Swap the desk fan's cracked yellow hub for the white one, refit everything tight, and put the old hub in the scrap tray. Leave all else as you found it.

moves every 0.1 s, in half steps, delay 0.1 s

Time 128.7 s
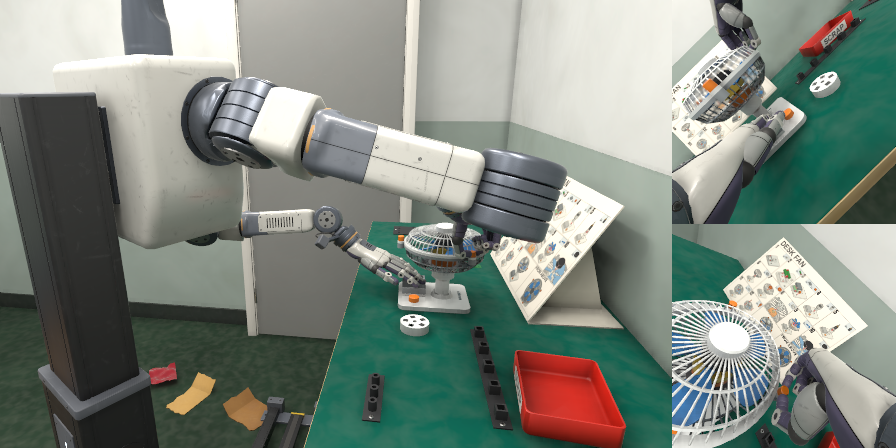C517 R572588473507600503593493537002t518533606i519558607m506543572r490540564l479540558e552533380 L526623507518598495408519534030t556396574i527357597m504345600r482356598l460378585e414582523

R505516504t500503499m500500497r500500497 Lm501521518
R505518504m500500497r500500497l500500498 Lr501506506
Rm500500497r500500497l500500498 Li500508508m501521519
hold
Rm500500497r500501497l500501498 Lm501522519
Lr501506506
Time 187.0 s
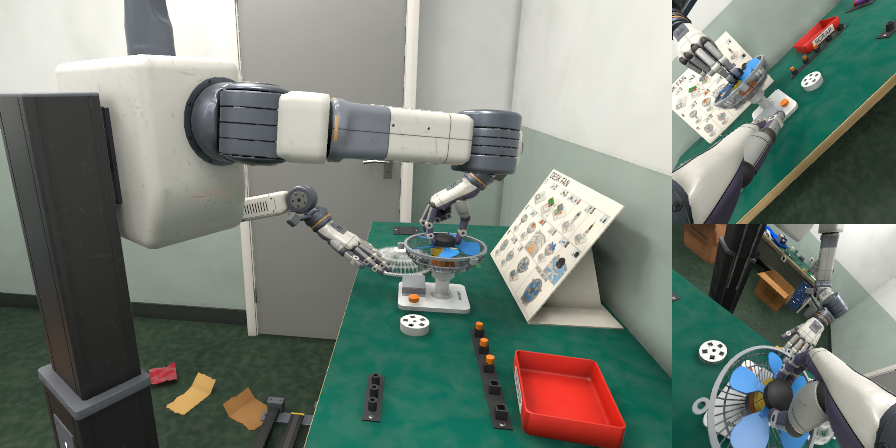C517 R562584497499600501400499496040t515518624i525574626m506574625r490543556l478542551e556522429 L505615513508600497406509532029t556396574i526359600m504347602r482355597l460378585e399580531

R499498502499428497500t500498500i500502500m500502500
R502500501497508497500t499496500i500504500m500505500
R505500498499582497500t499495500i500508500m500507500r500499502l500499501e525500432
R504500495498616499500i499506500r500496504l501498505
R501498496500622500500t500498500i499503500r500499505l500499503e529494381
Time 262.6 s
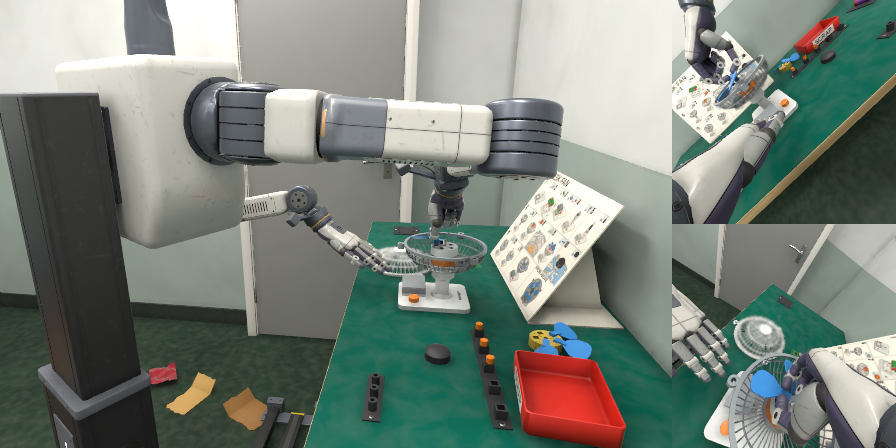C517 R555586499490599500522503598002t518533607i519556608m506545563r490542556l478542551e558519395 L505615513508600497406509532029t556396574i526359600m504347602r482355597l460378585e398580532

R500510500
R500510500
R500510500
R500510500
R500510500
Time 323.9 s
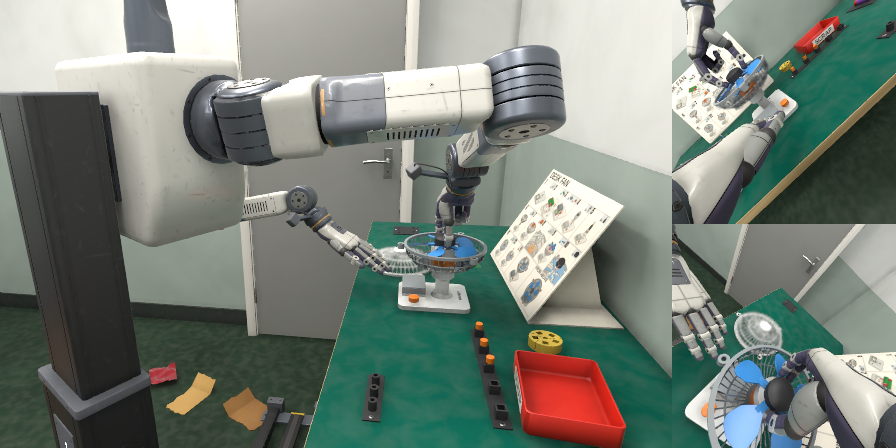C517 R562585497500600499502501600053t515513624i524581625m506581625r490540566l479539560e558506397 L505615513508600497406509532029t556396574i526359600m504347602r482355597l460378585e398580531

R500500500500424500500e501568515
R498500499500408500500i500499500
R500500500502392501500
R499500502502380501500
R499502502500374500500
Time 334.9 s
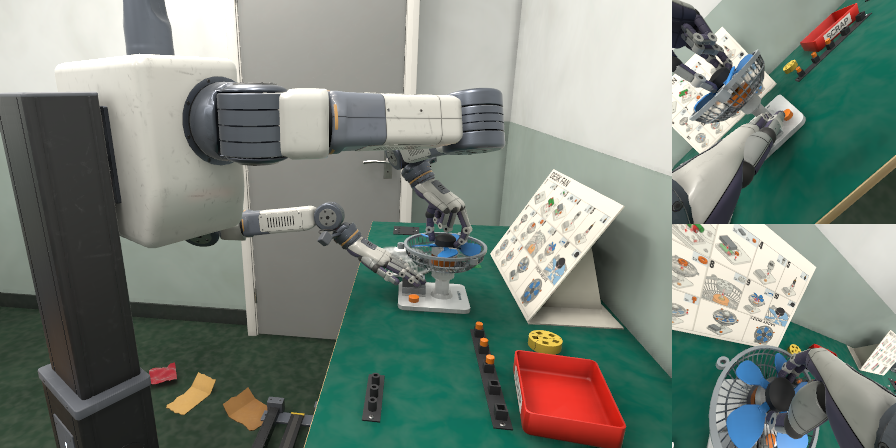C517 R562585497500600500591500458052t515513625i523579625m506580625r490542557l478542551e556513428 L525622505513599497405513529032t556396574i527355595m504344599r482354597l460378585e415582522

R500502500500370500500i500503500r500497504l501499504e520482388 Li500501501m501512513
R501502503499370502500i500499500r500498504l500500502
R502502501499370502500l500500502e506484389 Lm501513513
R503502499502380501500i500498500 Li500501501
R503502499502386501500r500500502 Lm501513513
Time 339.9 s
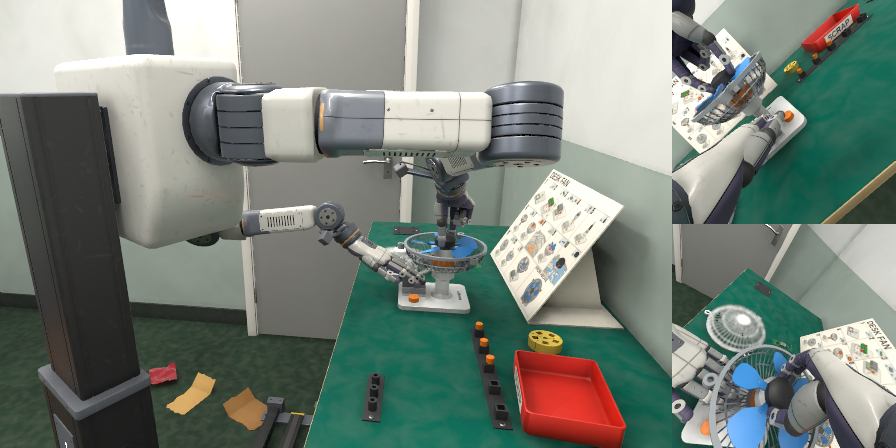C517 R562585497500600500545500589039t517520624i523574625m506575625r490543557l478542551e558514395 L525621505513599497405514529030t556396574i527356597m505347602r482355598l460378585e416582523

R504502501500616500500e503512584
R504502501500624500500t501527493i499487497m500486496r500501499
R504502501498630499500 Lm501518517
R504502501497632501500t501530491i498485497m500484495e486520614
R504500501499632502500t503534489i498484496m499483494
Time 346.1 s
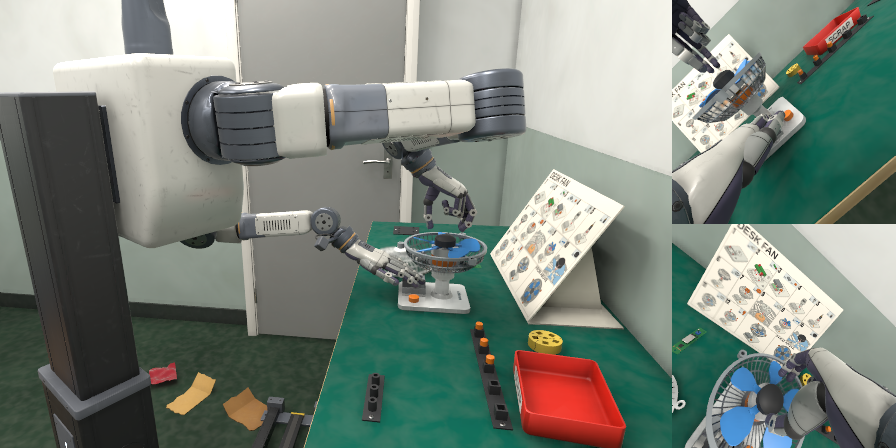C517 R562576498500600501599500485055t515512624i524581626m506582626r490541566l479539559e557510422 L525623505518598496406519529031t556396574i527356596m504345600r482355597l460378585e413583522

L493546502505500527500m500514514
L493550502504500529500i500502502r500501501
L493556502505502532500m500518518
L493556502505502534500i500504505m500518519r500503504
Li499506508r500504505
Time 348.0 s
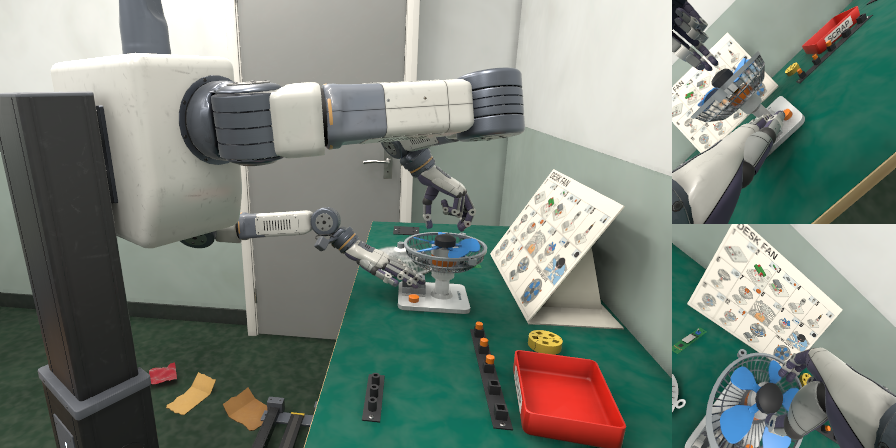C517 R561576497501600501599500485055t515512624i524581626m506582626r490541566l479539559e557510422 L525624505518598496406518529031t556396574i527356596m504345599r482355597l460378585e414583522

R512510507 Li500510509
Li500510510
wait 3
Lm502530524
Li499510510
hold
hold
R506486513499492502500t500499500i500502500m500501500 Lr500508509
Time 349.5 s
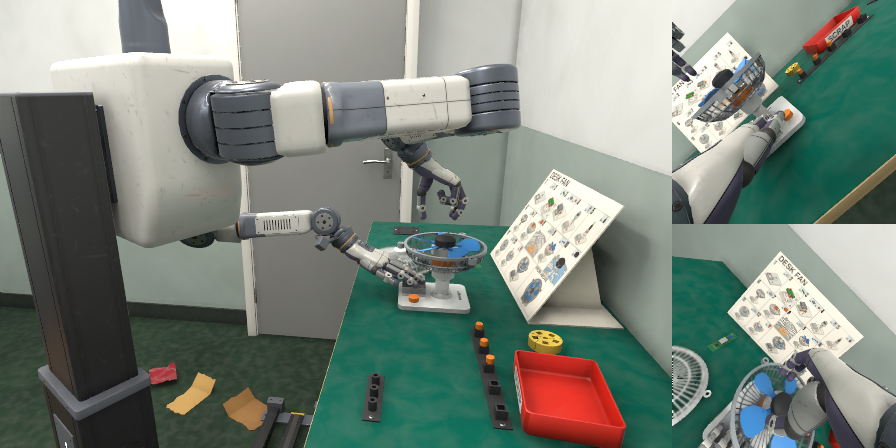C517 R559573509499600501599500517057t515511624i524583626m506582626r490541566l479539559e557508425 L525623505518598496406518529031t556396574i527357597m504345600r482355598l460378585e414582522

R474548612500410500500e489524541
R475550610502412501500e488526545 Lr501509509
R476558606502414501500e485530548 Lr501508508e534488495
R474564606502416501500e479532556
R476574602502420501500 Lr500507507
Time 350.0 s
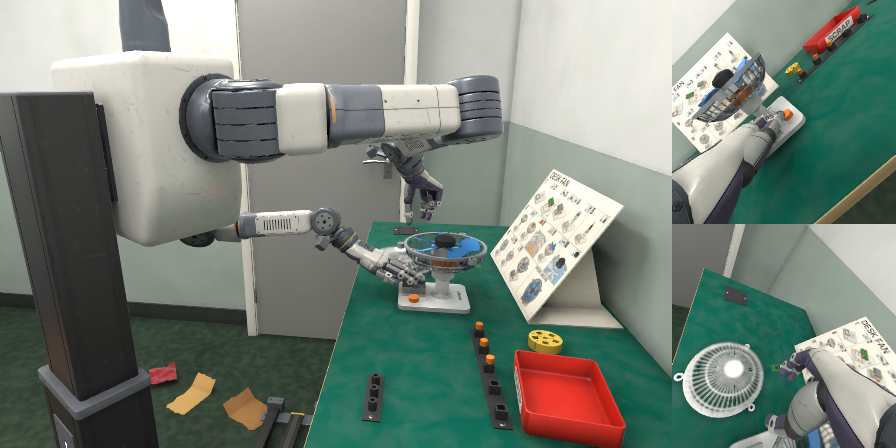C517 R551583534500600500564501577057t515511624i524583626m506582626r490541566l479539559e554512435 L525623505518598496406518529031t556396574i527357597m504345600r482355598l460378585e414582522

R480578595502426501500 Lr500507507
R485584577502438501500
R491584560502454501500 Lr500508507
R497572537502474501500
R501558520501486503500
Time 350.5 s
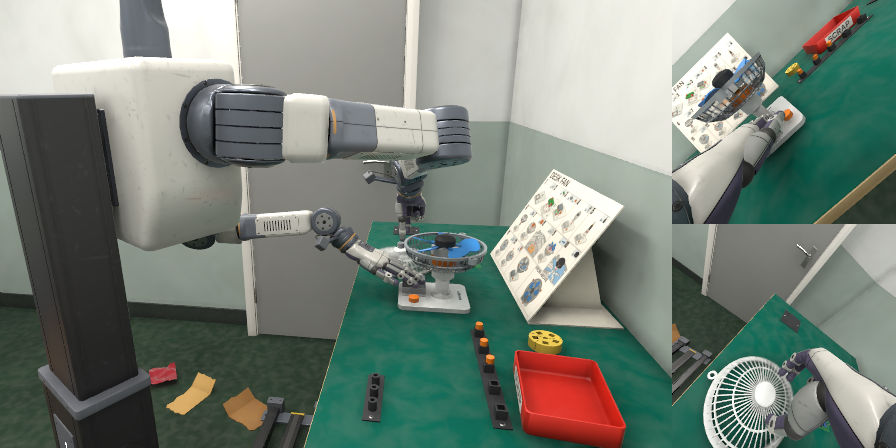C517 R545601552500600500517500598057t515511624i524583626m506582626r490541566l479539559e546526451 L525623505518598496406518529031t556396574i527357597m504345600r482355597l460378585e414584522

R505536508 Lr501509508
Lr501508507
R508508503500500500500 Lr501507507
Lr501506507
Lr500506506
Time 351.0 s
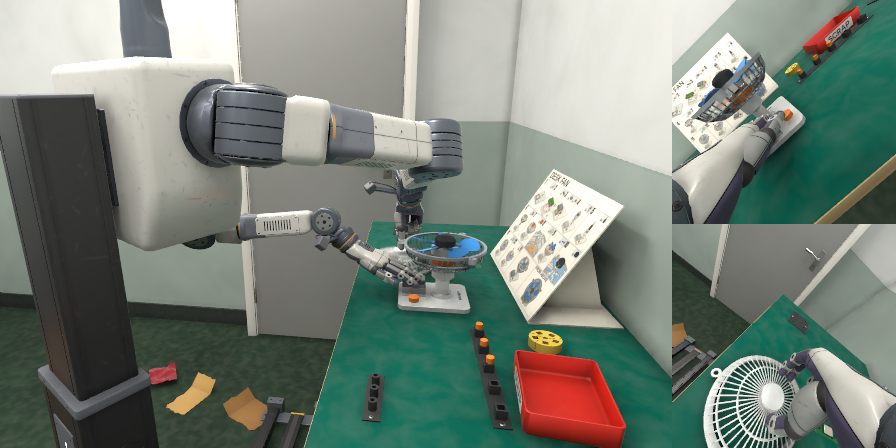C517 R545605553500600500515500599057t515511624i524583626m506582626r490541566l479539559e545529452 L525623505518598496406518529031t556396574i527357597m504345600r482356597l460378585e414584522

Lr500507507
Lr501508508
Lr501507508
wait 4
R505506504
hold
hold
hold
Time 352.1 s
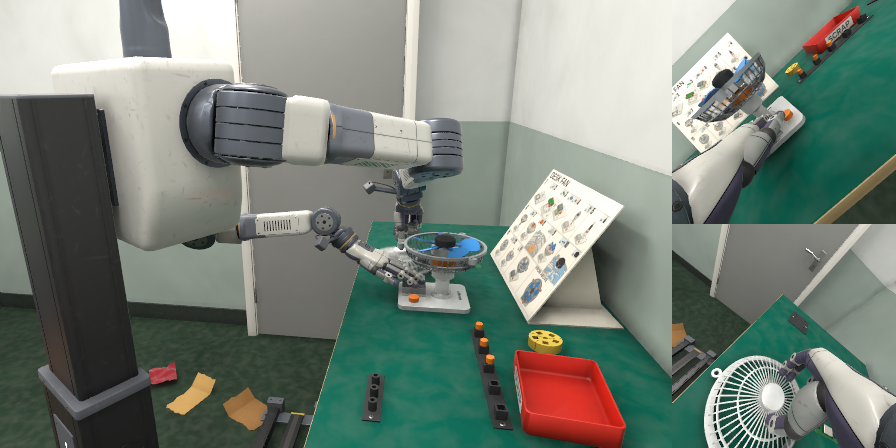C517 R544605553500600500515500599057t515511624i524583626m506582626r490541566l479539559e545529452 L525623505518598496406518529031t556396574i527357597m504345600r482355598l460378585e414584522

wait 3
R508520503e495502507
R508532503
R508540503 Lr500507508
R507534505
R509524503
Lr500508508
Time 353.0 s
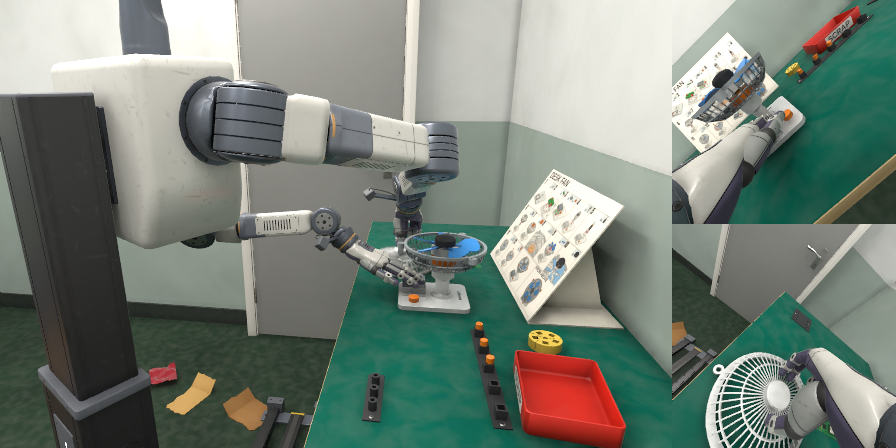C517 R544610553500600500515500599057t515511624i524583626m506582626r490541566l479539559e543532453 L525623505518598496406518529031t556396574i527357597m504345600r482355598l460378585e414583522

R508508503
hold
Lr500507507
Rt500512500i500489500m500488500
Ri500488500
Rt500512500i500488500m500487500 Li498510510
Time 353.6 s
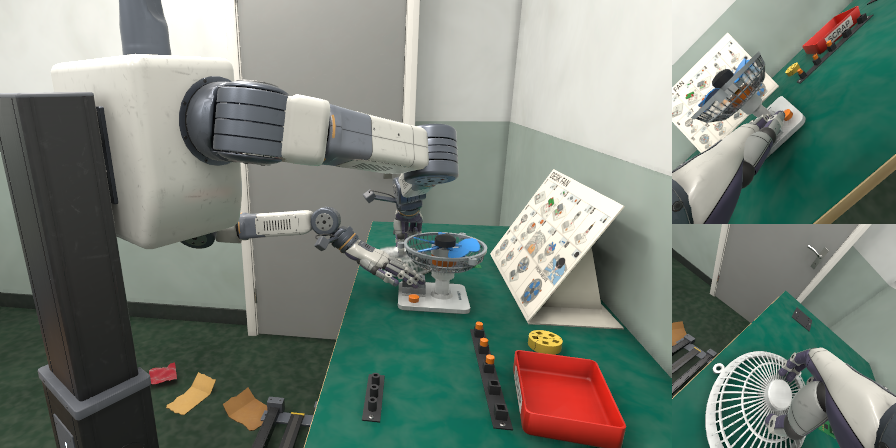C517 R545611553500600500515500599053t515513625i524581626m506581626r490541566l479539559e543532453 L525623505518598496406518529031t556396574i527357597m504345600r482355598l460378585e414583522

Rt500498500i500493500m500498500
Rt500505499i499496499m500497499
Rt501513497i499495498m500495498r500500497l500500498 Li499510510
Rt501520496i499493498m500493498
Rm500493498r500500497l501500497
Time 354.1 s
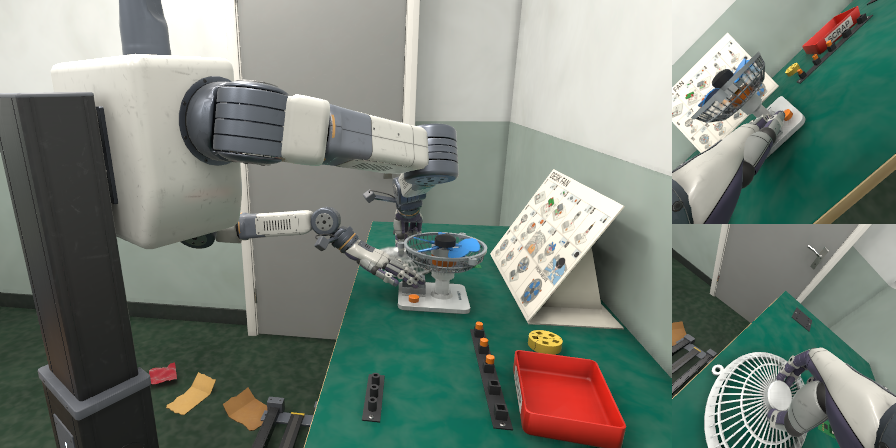C517 R545611553500600500515500599039t515518625i524572626m506572625r490541565l479539559e543532453 L525623505518598496406518529031t556396574i526357597m504345600r482355598l460378585e414583522

R507490505t501519496i499491498m500491497r500500497 Lr501507507
R507462505l501501498
R509424505r500500497l500500498
R509396503e521432484
R508380501r500500497l500500498
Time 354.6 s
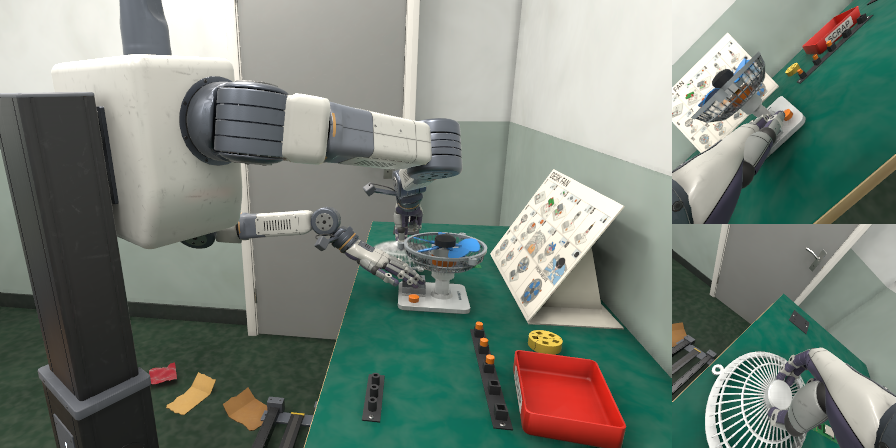C517 R545601553500600500515500599037t515520624i524572625m506572625r490540560l479540555e546525451 L525623505518598496406518529031t556396574i527357597m504345600r483355598l460378585e414583522

R510376497 Lm502530524
R514384480t502518496r500501497l500501498
R525398454
R534418423497502501500e537444416
R543440401r499501499l500501499e538456395 Lr500507507
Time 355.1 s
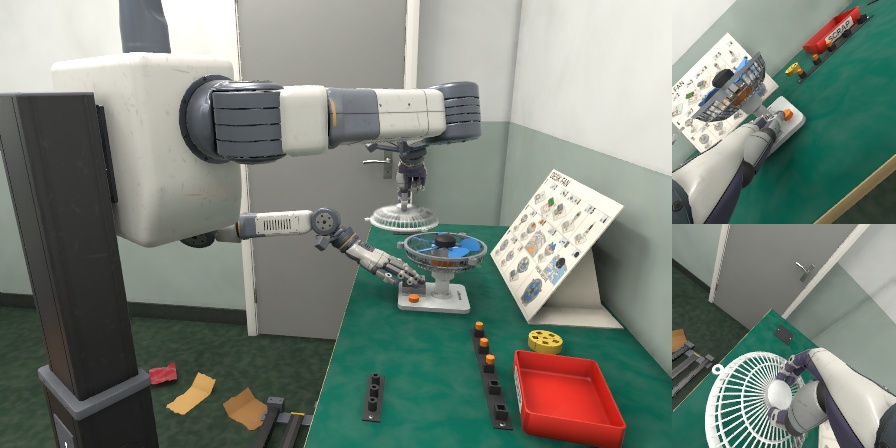C517 R546573547500600500515500599037t515520624i524572625m506572625r490541557l478540552e552510440 L525623505518598496406519529031t556396574i527357597m505345600r483355597l460378585e414583522

R545462389e535472385
R547480383e531488375
R548492381r500502499l500501499e522492374
R546504379e514502373
R544514384e506504379
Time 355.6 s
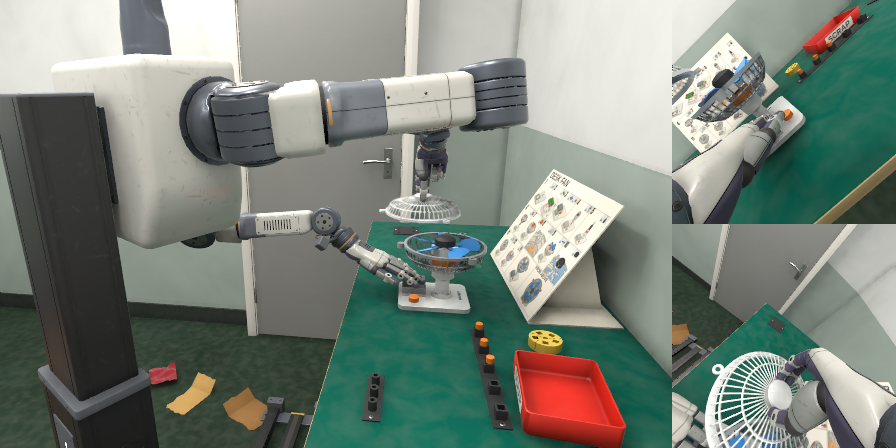C517 R555565520500600500516500599037t515520624i524572625m506572625r490543556l478542551e559506412 L525623505518598496406518529031t556396574i527357597m504345600r482355597l460378585e414583522

R543522394
R537528416 Lr500506507
R528530442
R520526469
Lr500506506
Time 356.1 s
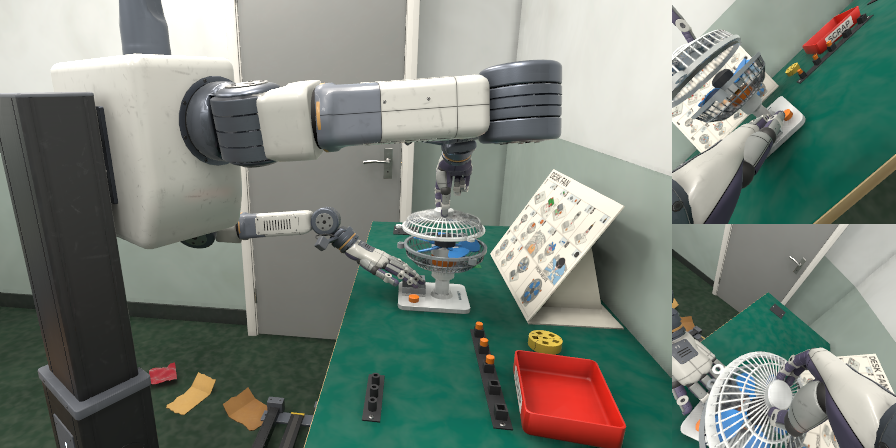C517 R561569498500600500516500599037t515520624i524572625m506572625r490543556l478542551e558509393 L525623505518598496406518529031t556396574i527357597m504345600r482355598l460378585e414583522

R511510500
R509506503499502502500
hold
hold
hold
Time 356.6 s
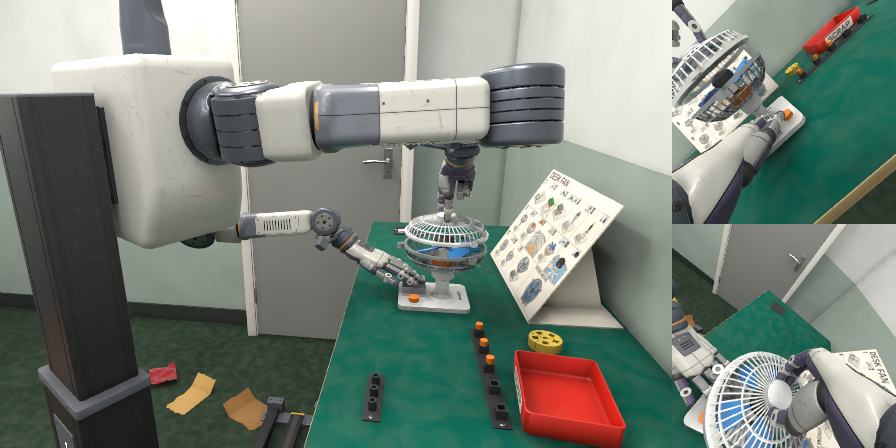C517 R562570497500600500516500599037t515520624i524572625m506572625r490543556l478542551e558509393 L525623505518598496406518529031t556396574i527356597m504345600r482355597l460378585e414583522

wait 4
R509506505
hold
hold
R509506503
hold
hold
Li498510510
hold
hold
R509516505
R507524505
R507530505
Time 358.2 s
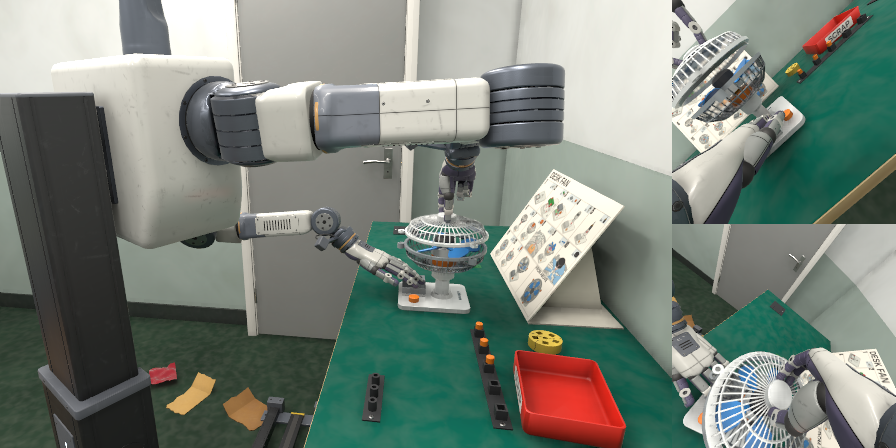C517 R562571498500600500517500599037t515520624i524572625m506572625r490543556l478542551e558509393 L525623505518598496406518529031t556396574i527356597m504345600r482355597l460378585e414583522

R507526505 Lr501506507
R509520505
hold
hold
Lr501507506
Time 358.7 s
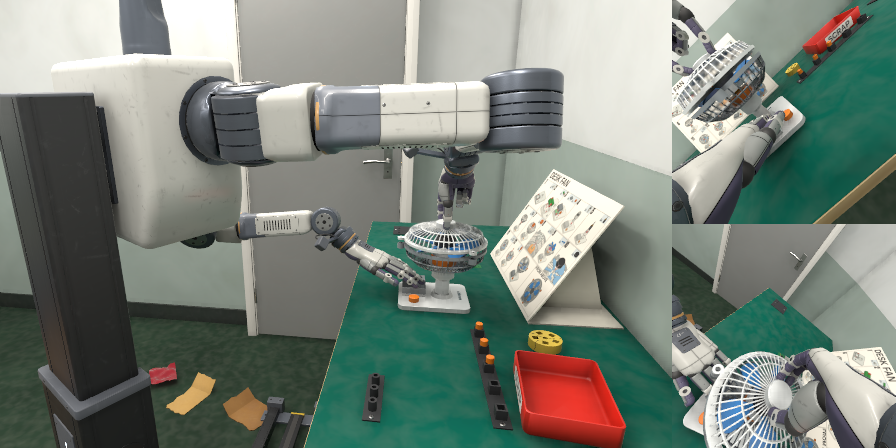C517 R562574498500600500517500599037t515520624i524572625m506572625r490543556l478542551e558511394 L525623505518598496406518529031t556396574i527356597m504345600r482355598l460378585e414583522

Li499510510
R508508503 Lr500506505
R508512503 Lr501507507
R508516503 Lr500506506
R509520503 Lm503531524
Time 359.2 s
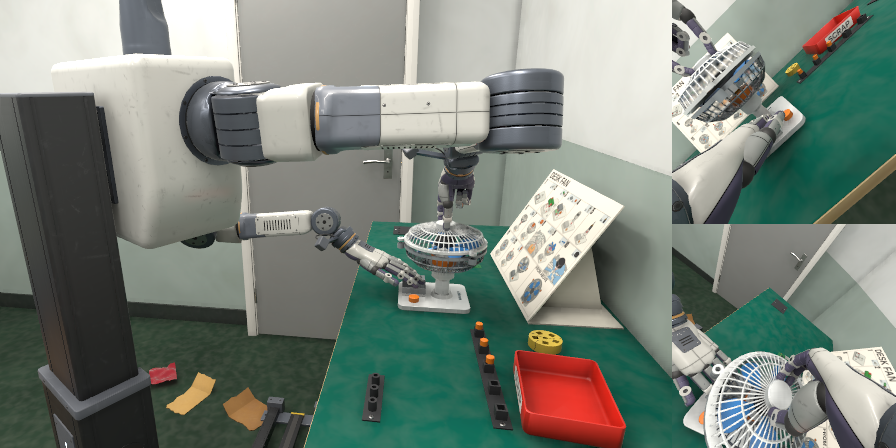C517 R562575498500600500517500599037t515520624i524572625m506572625r490543556l478542551e558511393 L525623505518598496406518529031t556396574i527356597m504345600r482355597l460378585e414583522

R509516503
hold
R508508503 Li499511510
hold
Lr501506507
Li499511511m503530524
hold
Li498511511m502530524
Li498510510r500506507
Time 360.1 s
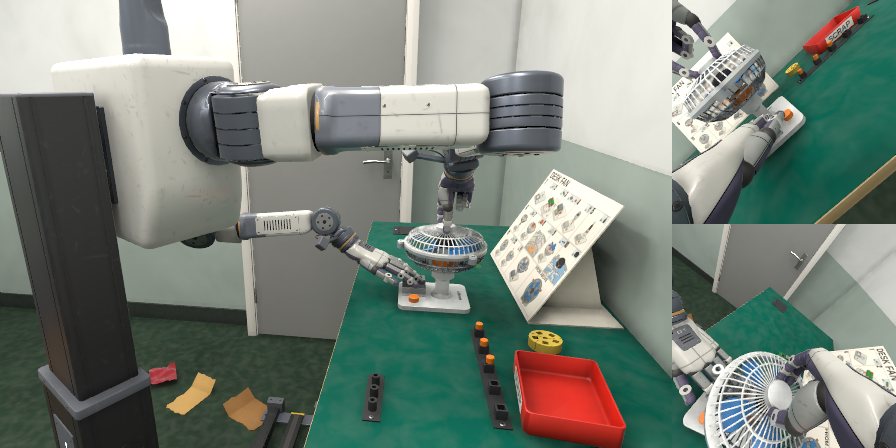C517 R562576497500600500517500599037t515520624i524572625m506572625r490543556l478542551e558511393 L525623505518598496406518529030t556396574i527357597m505345600r483355598l460378585e414583522

hold
hold
Rt501509498i499495499m500496499 Lm502530524r500505506
R509506505t500501500i500499500m500499500
Rt500498500i500502500m500502500 Lr500506506
R509504505t500496500i500505500m500505500 Lr500506507
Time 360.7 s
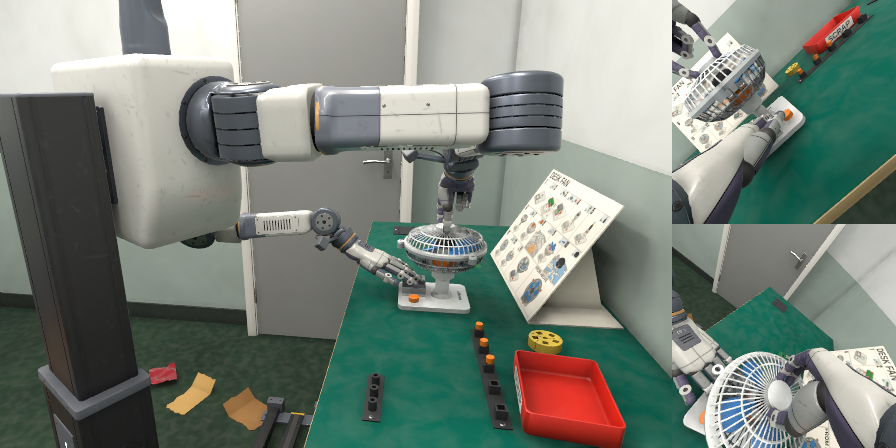C517 R562576497500600500517500599039t515518624i525572625m506572625r490543556l478542551e558511393 L525623505518598496406518529031t556396574i527357597m504345600r482355598l460378585e414583522

R509490503t500494500i500509500m500508500r500499502l500499501 Lr500506506
R509476505m500507500r500496504l501497503
R509468503t500498500i499504500m500504500r500499505l501498506
R509476503m500501500r500499503l501499503 Lr500505505
R509490503r500500506l500500502
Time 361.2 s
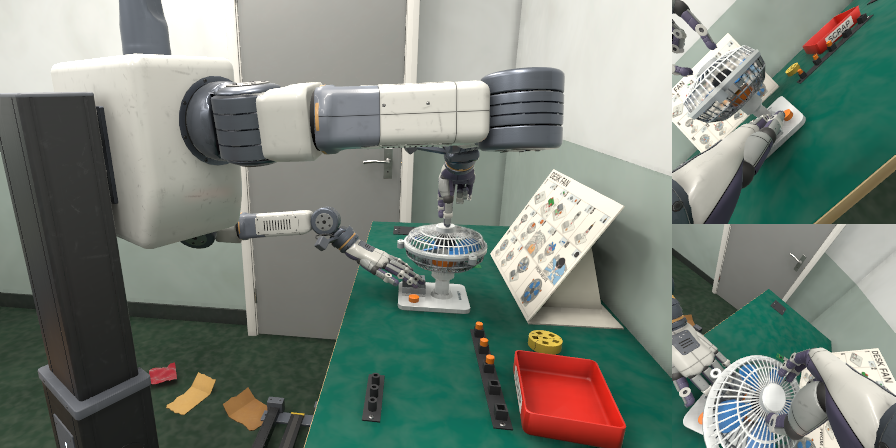C517 R562571498500600500516500599053t515513624i524581625m506581625r490541560l478540555e558510393 L525623505518598496406519529030t556396574i527357597m504345600r482356599l460378585e414583522

Rr500499505l500500502 Lm502529523r500505504
Lr500505504
Rr500500502 Lr500504503
Rl500500502 Lr500503502
Ri500501500m500499500 Lr500502501
Rt500494501i498507501m499490497 Lr499502500
Rt500485501i495516501m499471479l501500500 Lr499501499
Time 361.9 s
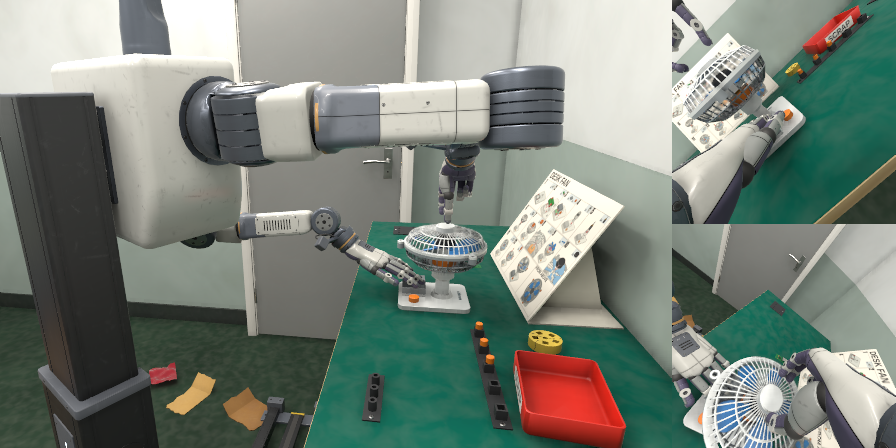C517 R562570498500600500517500599053t515513624i524581625m506581625r490540566l478540558e558510393 L525623505518598496406518529030t556396574i527357597m504345600r482356598l460378585e414583522

Rt500479499i494521499m499466460l501500500 Lr499500498
Rt500481498i494517497m500476456l501500501 Lr500502500
Ri498509498m500492475 Lr500499497
Ri498503499m501499489 Lr500498497
Rm501500496 Lr500501502
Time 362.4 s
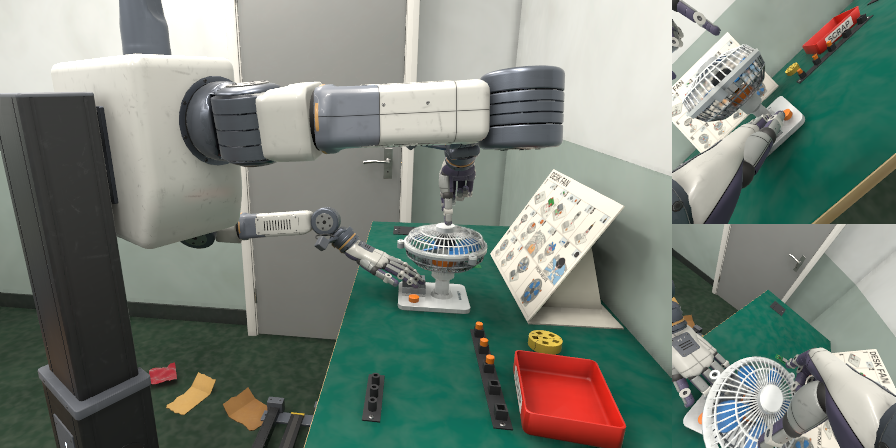C517 R562570498500600500517500599071t515488623i517605624m505544578r490540566l479540559e558510393 L525624505518598496406518529031t556396574i527356596m504344599r482355594l460378585e414583522

Lr500499500
Rt500504501i499498501 Lm502530524r500500501
R510490497499504502500t500516501i499488502m500500499 Lr501501503
R514472486500508500500t500516500i499489502e496486477 Lm502529524r501501503
R520474456502522501500t500513496i500489500e489488449 Li499512512r501502503
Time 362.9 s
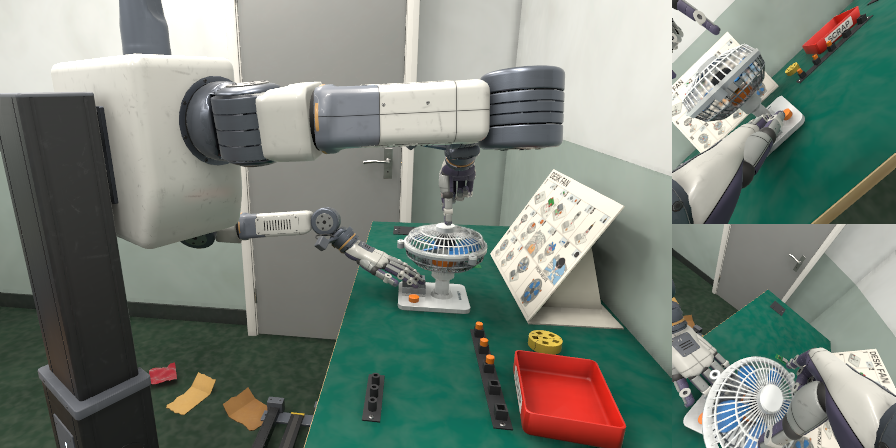C517 R562570497500600499517501599064t515493624i515601625m506544575r490540566l479540560e558510393 L525624505518598495406518529032t556396574i527356596m504344598r482353594l460378585e414583522

R529498421503540499500t500509490e480498420 Lr500502503
R533530397504552499500t500511484
R535548393504554499500t501510486i500494488 Lr500503504
R533568397503552499500t501512491i501489482 Li498513513
R532580407503550499500t501510497i501490484
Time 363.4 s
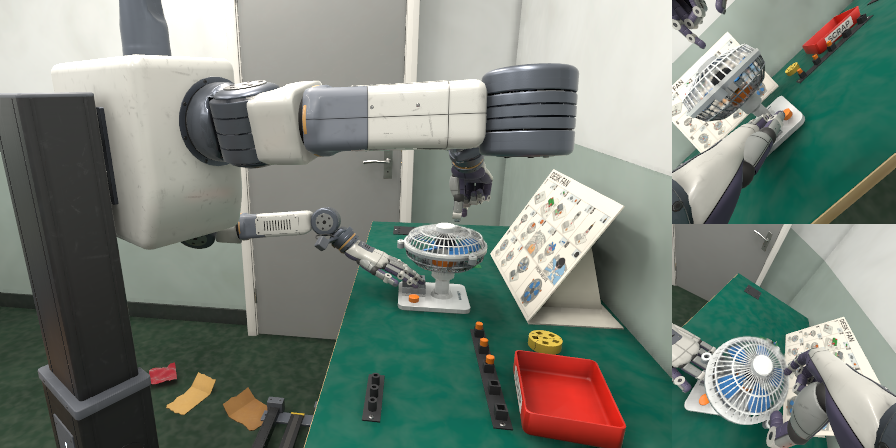C517 R566569480501600503545497589036t516515609i515587624m506544574r490540566l479540560e553510375 L525624505518598496406518529032t556396574i527356596m504344599r482353596l460378585e414583522

R529592419503544499500t501510499i501490492 Lm502528524r500504504
R526602429503538499500t500502500i501489498
R524610441501530498500t500504500i501489500
R519616454501524498500t500497500i500499499m500500499 Lm502529524r501504504
R515616469500518500500t500495500i500501500m500499500 Li498514513r501504505
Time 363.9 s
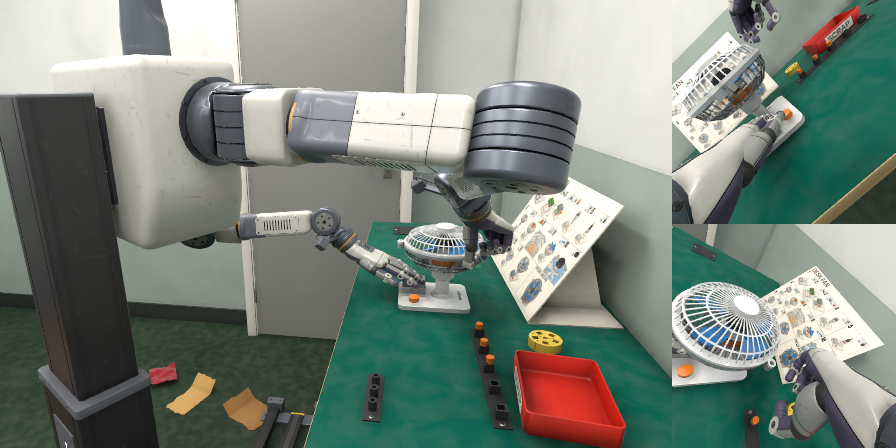C517 R571589460504600504573494568016t517525606i517568608m506544574r490540566l479540560e547516363 L525624505518598496406518529032t556396574i527356596m504344599r482354596l460378585e414583522

R512610479500512500500t501500500i500498500
R510592491500506500500t500503500e517514534
R510572497e513514528 Lr501505505
R509542503t500501499m500501500e510508521
R508524503t500504498i501495498m500501498r500500498l500500498 Li498514513r501505505
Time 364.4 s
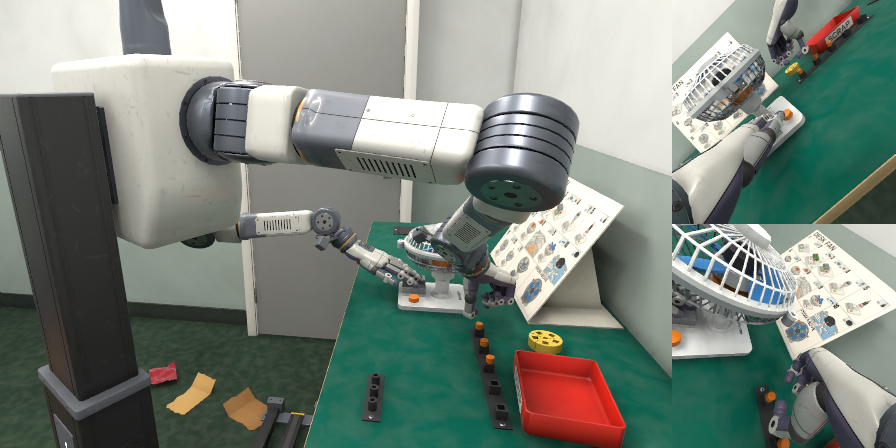C517 R572611455505600504579493561013t517526606i517566608m506543574r490540566l479540560e550520368 L525623505518598496406518529031t556396574i527356596m504345599r482354596l460378585e414583522

Rt500501500i500499500m500501500r500499500l500499500
Rt500502500i500497499m500500499r500500499l500500499 Lm502528524r501505506
Rt500500501i499502501m500500501r500500501l500500501
hold
hold
Ri500501500
Lr501506506
R506506502 Lm501529524
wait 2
